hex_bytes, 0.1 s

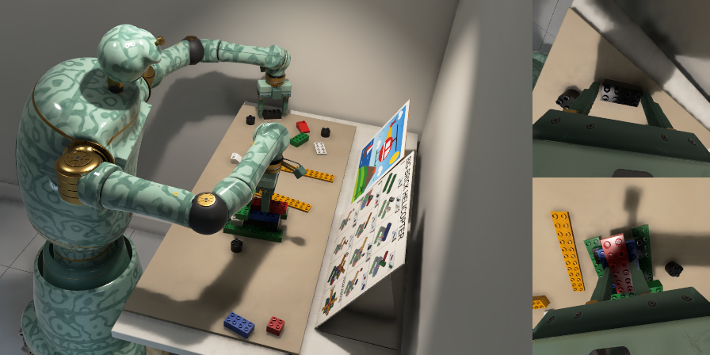R 72 999 1211, 2 100 0, -18 0 -98, 30. L 96 1057 1784, 0 100 0, 98 0 21, 74. Base. Camera 1084, 4 60 80, 100 -7 0

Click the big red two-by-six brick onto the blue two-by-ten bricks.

7FB806800800800800A1C7FD7F97FC800800800AFC800800800
